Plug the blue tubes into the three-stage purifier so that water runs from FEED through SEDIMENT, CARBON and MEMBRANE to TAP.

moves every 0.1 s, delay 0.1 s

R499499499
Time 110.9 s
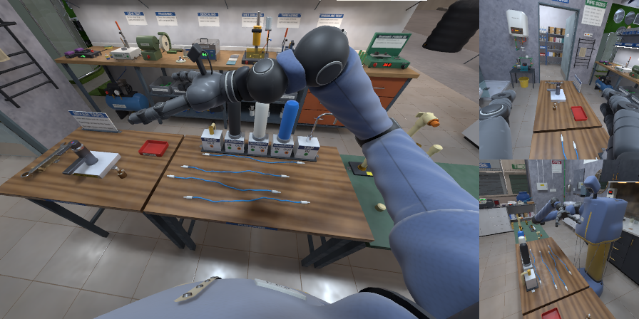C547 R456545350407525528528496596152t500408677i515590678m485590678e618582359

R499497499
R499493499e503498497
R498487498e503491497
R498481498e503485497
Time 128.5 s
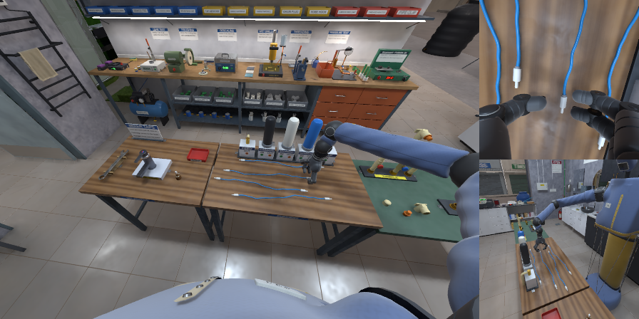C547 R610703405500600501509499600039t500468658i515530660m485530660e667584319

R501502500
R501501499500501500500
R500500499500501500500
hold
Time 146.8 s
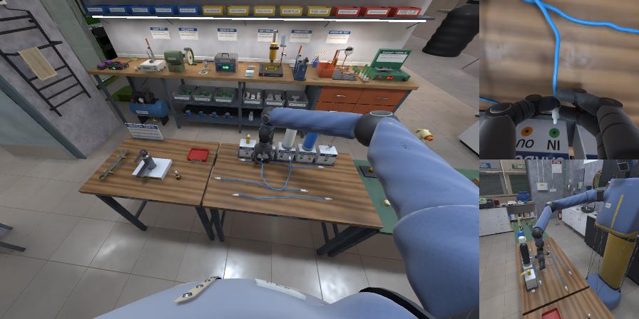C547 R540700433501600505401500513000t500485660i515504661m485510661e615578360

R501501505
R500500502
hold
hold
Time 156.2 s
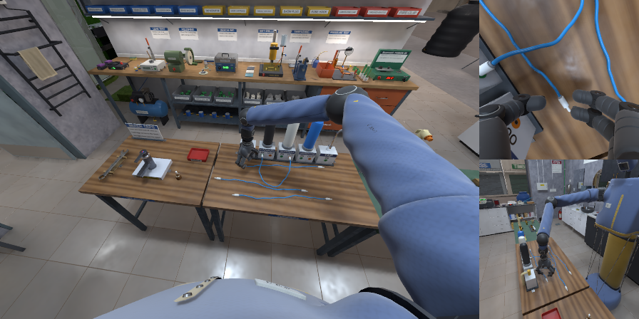C547 R514700431500600500443500418040t500467659i515530660m485530660e588562371

R497501499500481500500
R498502500500482500500
R498503500500482500500
R498503501500481500500
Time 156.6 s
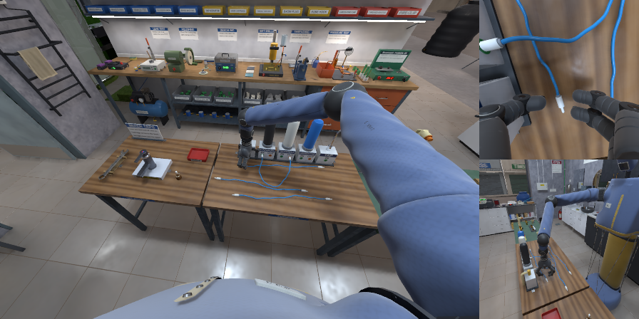C547 R513701431500600500465500406040t500467659i515530660m485531660e586560372

R499503501500482500500
R499503500500483500500
R499504500501485500500
R499503500501489500500
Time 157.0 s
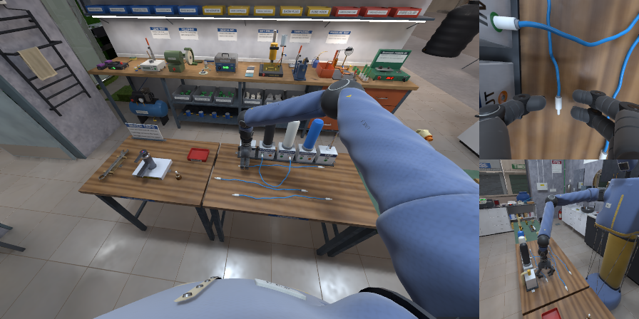C547 R513703432500600500491500400040t500467659i515530660m485531660e584559372

R500502500500494500500
R500501500500497500500
hold
hold
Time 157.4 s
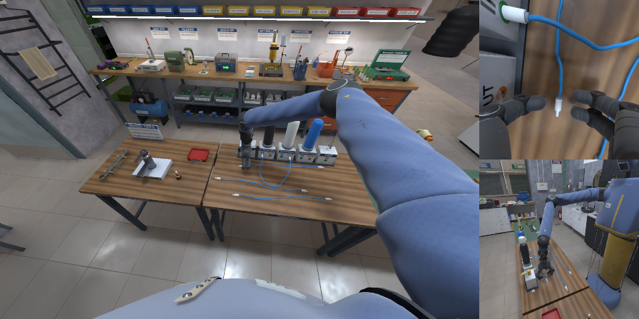C547 R513704433500600500500500400040t500467659i515530660m485530660e583559373

hold
R498503499500502499500t500506500i500495500m500495500
R498509499500503499500
R498513498500503500500i500495500m500495500
R498513499t500503500i500495500m500495500
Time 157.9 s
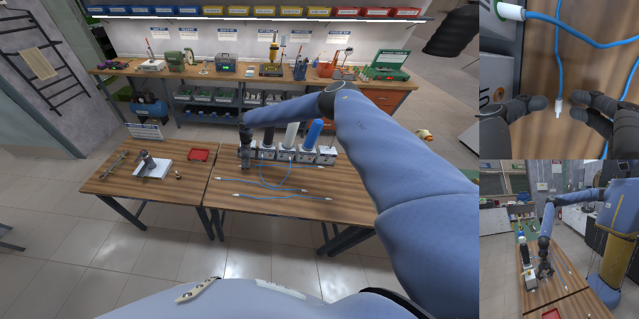C547 R513707432500600500497500400031t500472659i515526660m485527660e581562373

R499511499i500495500m500495500e492510501
R499509498t500502500i500495500m500495500
Rt500503500i500495500m500495500
Rt500503500i500495500m500495500
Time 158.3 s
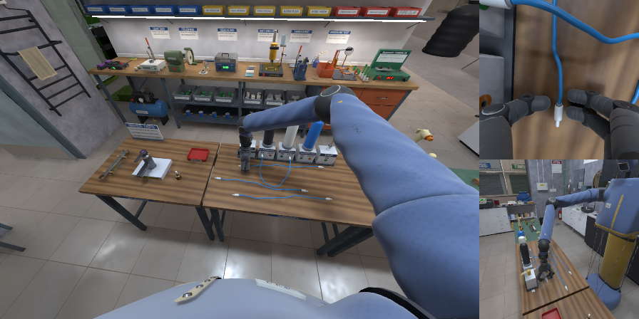C547 R512712433500600500496500400023t500475659i515521660m485521660e580564373

R499502499t500504500i500495500m500495500
Rt500504500i500495500m500495500
R499501498t500504500i500495500m500495500
R500500498t500504500i500495500m500495500
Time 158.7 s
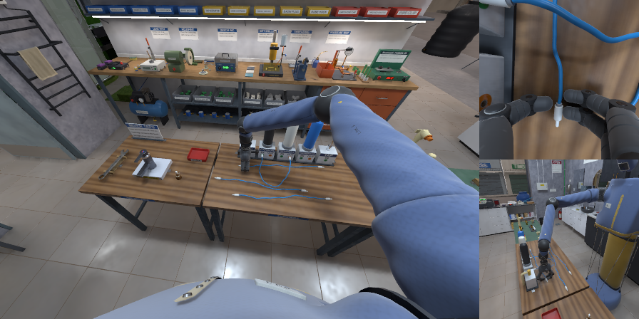C547 R512712433500600500496500400013t500479658i515515660m485515660e580564373

R500499499t500504500i500496500m500496500
Rt500499500i500496500m500500501
Ri500495500m500501500
R499499498i500495500
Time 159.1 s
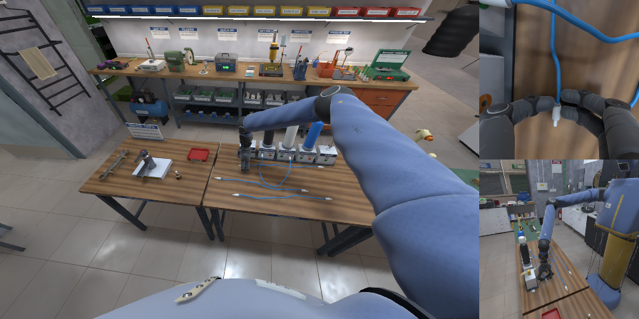C547 R512711433500600500496500400008t500481658i515511660m485513660e580564373

Ri500495500
Ri500495500
Rt500502500i500499500
Rt500511496i500494496m500493497
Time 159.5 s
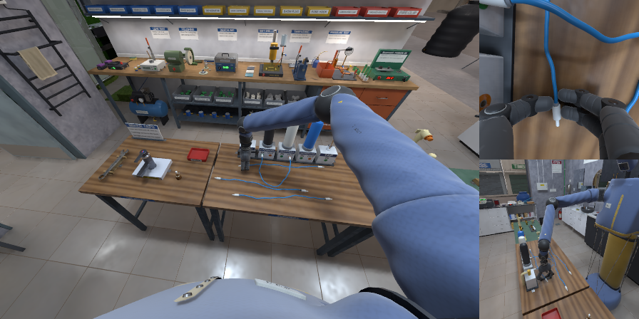C547 R512711432500600500496500400007t500480658i515506660m485514660e580564373

Rt500519490i500488492m500486493
Rt500524485i500482488m500481489
Rm500481489
Rt500518488i500485490m500483491
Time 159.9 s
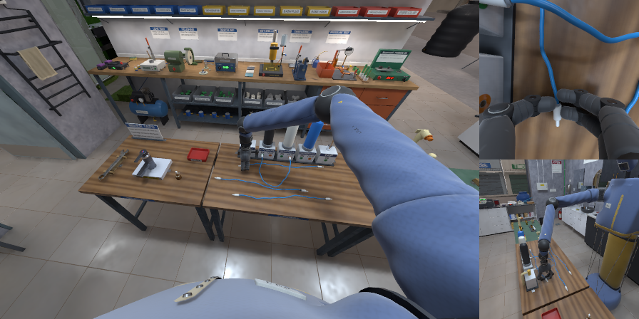C547 R512712432500600500496500400001t500485657i515505659m485512659e580564373

R499496499t500515491i500487492m500486493
R499491498
R499487498500502500500
R499486498501506500500
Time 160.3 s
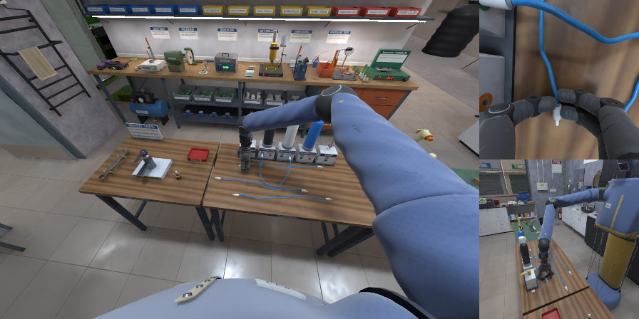C547 R512710432500600500496500400001t500485658i515505660m485512660e581563373

R499486498501511499500t500516491
R500487497500515499500
R499488498500518500500t500517490i500485491m500484492
R499490498500519500500t500518488m500483491
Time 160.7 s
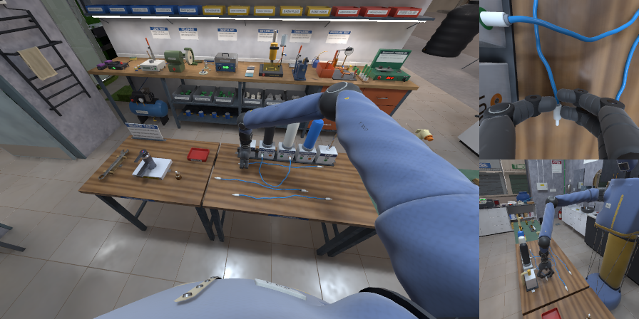C547 R512705432501600501482501402001t500485658i515505660m485512660e583561372

R499491497501519500500i500484490
R499491497501519500500t500519488
R499491498501519500500t500520487i500483489m500482490e503503499
R500491498500519500500e502501499
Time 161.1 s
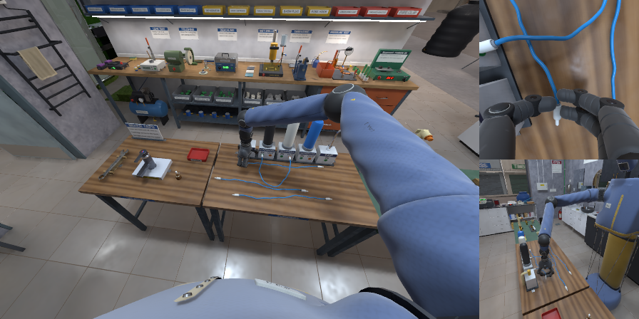C547 R512701431500600502451502413001t500485658i515505660m485512660e588562371

R499491498500518500500e502503499
R498492497501518500500t500521486i500482488m500481489
R499493497501519500500
R499492497501519500500
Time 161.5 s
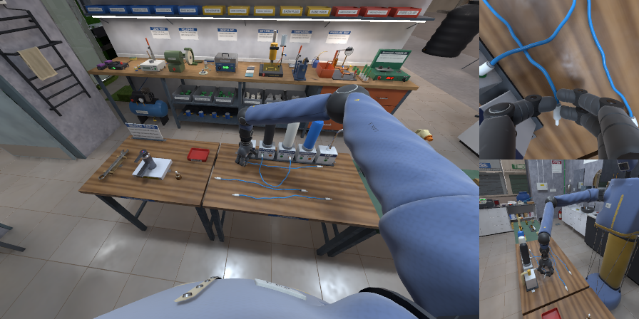C547 R512698430501600503429502430001t500485658i515505660m485511660e590563371

R499492498500519500500t500522485i500481487m500480488
R499492499500519501500
R500495502501519501500t500523485
R501498503501519500500
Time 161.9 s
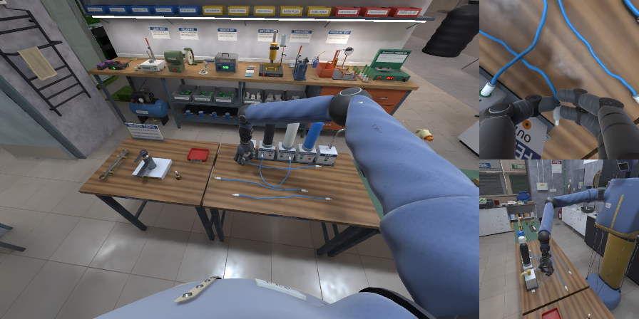C547 R512695430500600503414502450001t500485658i515505660m485511660e592565370

R500502504501519500500
R499503505501519501500
R500503505501519501500e496510500
R500503505501519500500e496509499
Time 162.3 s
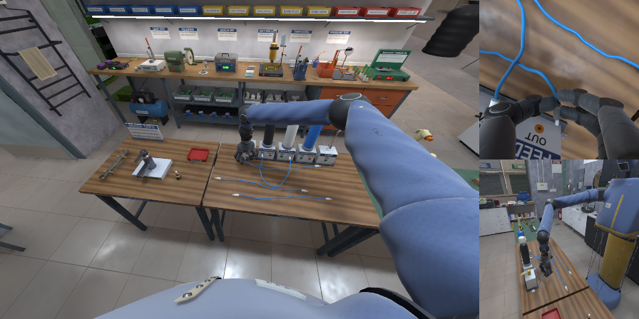C547 R513696432500600504403501476000t500485658i515505661m485511660e593569370

R500504505501519500500e494510500
R500504505501519501500
R500503507501518501500
R501504507501516501500
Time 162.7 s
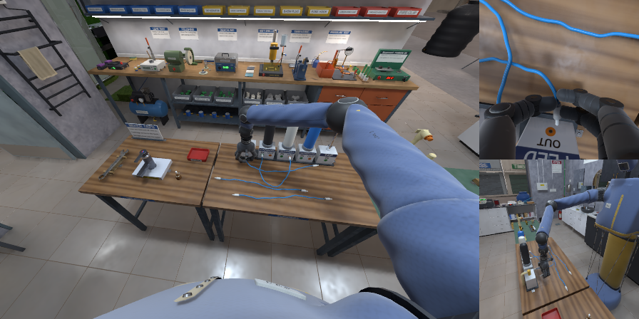C547 R513698435501600505400500508000t500485658i515505661m485511660e592573369

R499503505501513501500
R500503504501508500500
R500501504501504500500
R499499502500502500500
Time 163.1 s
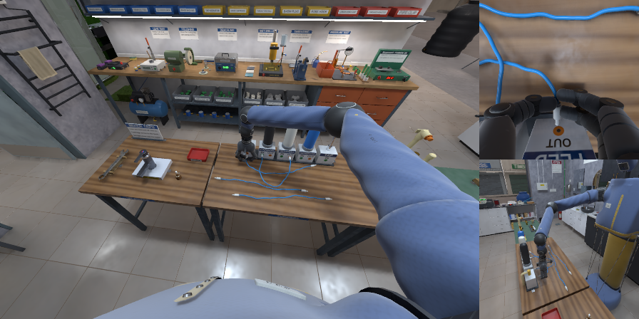C547 R514700438501600506403499524000t500485658i515505661m485511660e591575369

hold
R499499499
hold
hold
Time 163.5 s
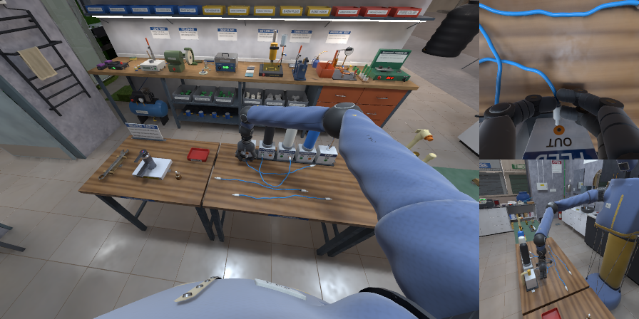C547 R514700438501600506403499525000t500485658i515505661m485511660e590576369

hold
hold
R501497504500495499500
R502497509500491499500
R501500509500493500500
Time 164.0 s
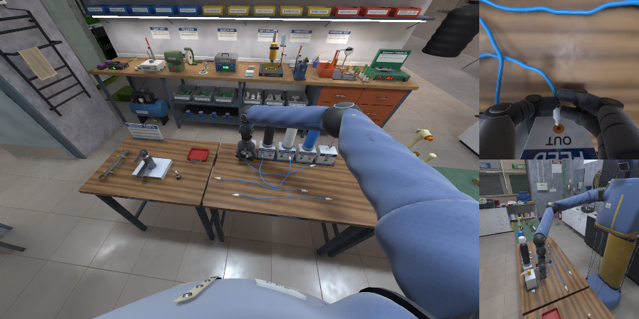C547 R514700441501600506402500519000t500485658i515505661m485511660e589575369

R500503506
R500504505
R499502506
R500500506
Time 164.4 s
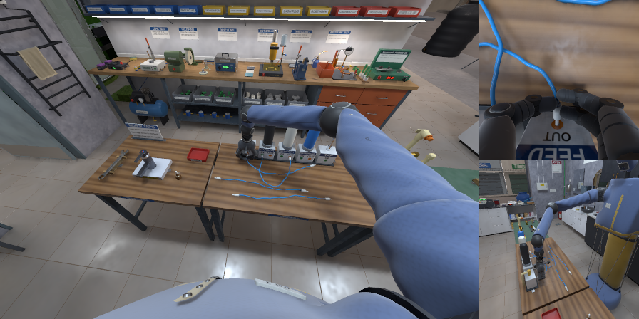C547 R515702444500600505401500516000t500485658i515505661m485511660e587576370

R500497505
hold
R500498503
hold
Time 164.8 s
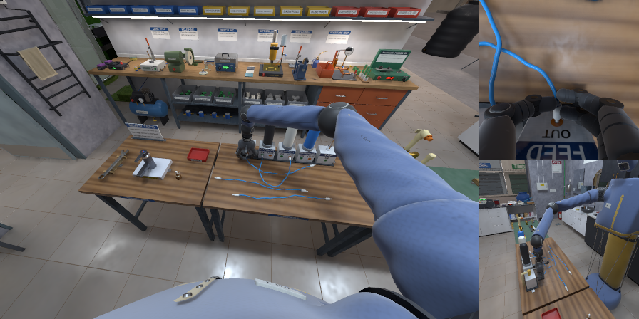C547 R515702445500600506401500516000t500485658i515505661m485511660e586576370

hold
hold
R500497504
R501497509
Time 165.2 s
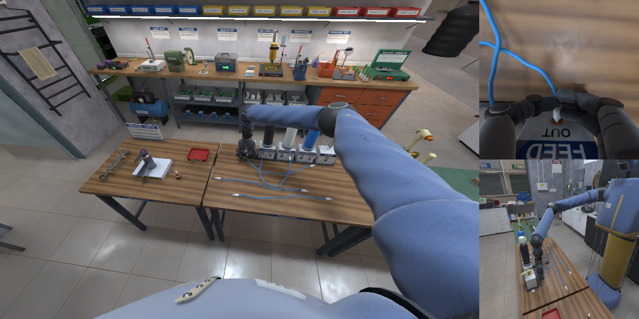C547 R515702446500600505401500516000t500485658i515505661m485511660e586576370

R501497512
R502497514
R501498511
Rt500523484
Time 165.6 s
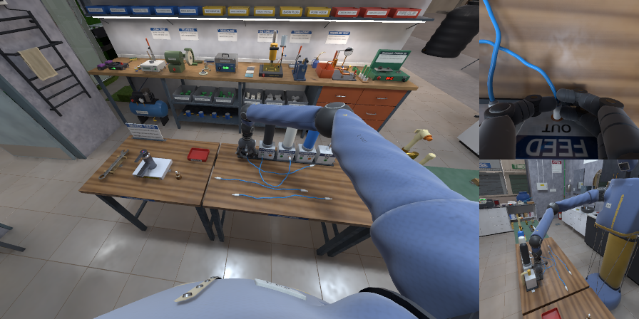C547 R515702448500600505401500516001t500485658i515505661m485511660e584576371

R500497505
R500498500
R499498498
R499498497
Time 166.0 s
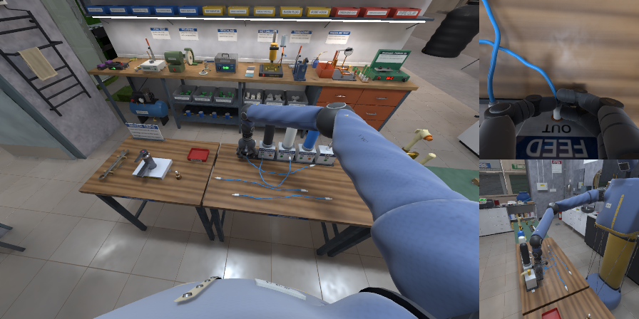C547 R515702447501600506401500516000t500485658i515505661m485511660e585576370

hold
hold
R499498500t500520487i500483489m500482490
R499498501t500521486i500482488m500481489
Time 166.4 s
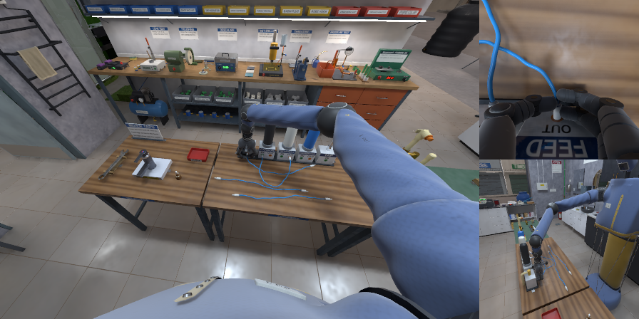C547 R515702447500600506401500516000t500485659i515505661m485511660e585576370

R500498501t500523484i500480486m500479488
R500498501e493499502
hold
hold
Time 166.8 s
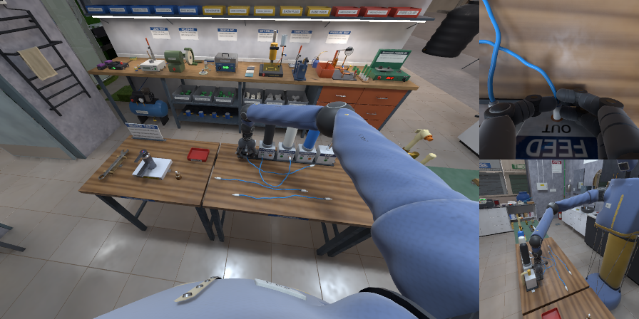C547 R515702447501600505401500516000t500485659i515505661m485511660e585576370

R499498500i500481487m500480488
R500497499t500515490i500490491m500488492
R501491496t500499496i500508497m500504497
R504484493t500487501i500521499m500515499
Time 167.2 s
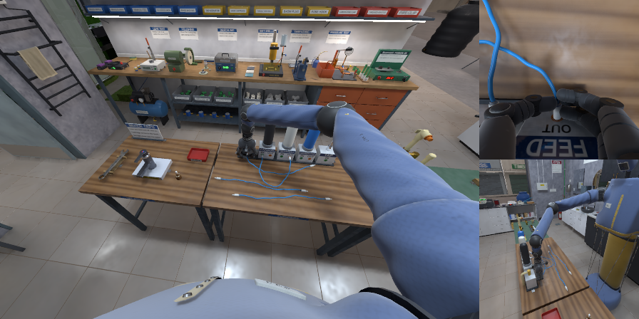C547 R515701446500600506401500516003t500485659i515508660m485513660e586575370

R515475486503500500500t500485502i500522500m500516500
R528470481507500501500t500487502i500516501e553481490
R538475478511500502500t500495500i500506500m500505500e565478484
R542479478513500502500i500501500m500501500e568482478
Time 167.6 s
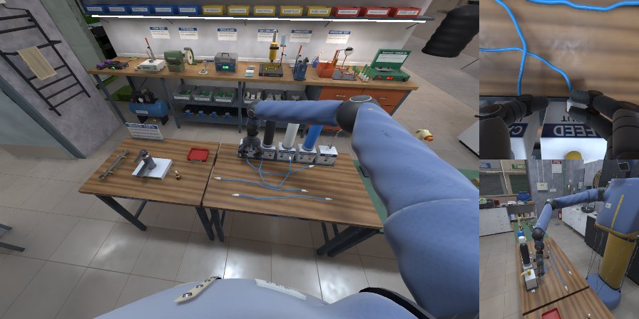C547 R526691440499599516401497516035t500470659i515528660m485528660e607566366

R544484479513499501500e566490473
R547486480513499500500e565493469
R548488482512500500500t500501500e558494468
R549490482510500499500
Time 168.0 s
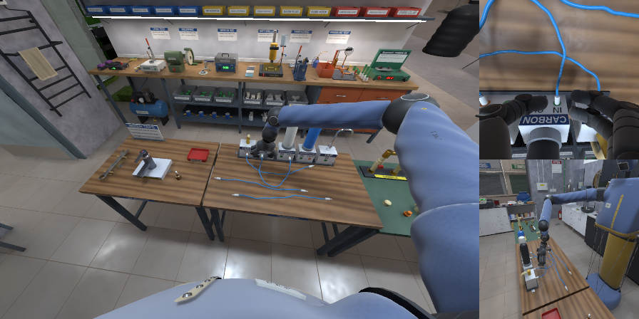C547 R543685434498595533401493514035t500470659i515528660m485528660e628562357

R550492483508500498500
R549494485505500497500
R551495487503500497500e537495470
R550496489501500497500e530493473
